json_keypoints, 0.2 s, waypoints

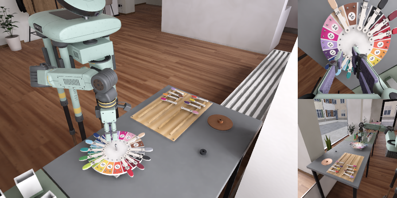R 645 -223 108, 0 -1 -100, 83 -55 1, 23. Base. Camera 1204 -535 690, -61 57 -55, 68 73 -1
{"arm": {"points": [644.5, -221.7, 227.9, 626.6, -211.1, 107.8, 662.4, -234.8, 108.0]}, "base": [0.0, 0.0, 0.000]}

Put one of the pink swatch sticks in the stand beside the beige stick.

{"arm": {"points": [655.2, -156.4, 222.9, 638.6, -142.3, 102.9, 671.4, -169.9, 102.8]}, "base": [-0.1, 0.0, 0.000]}
